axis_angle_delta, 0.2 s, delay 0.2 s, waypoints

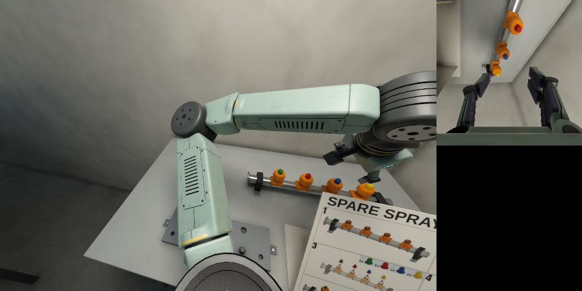R 553 -304 244, 42 -39 -82, 90 32 31, 75. Base. Camera 240 13 533, 75 11 -65, 15 -99 0

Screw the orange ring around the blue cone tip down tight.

done
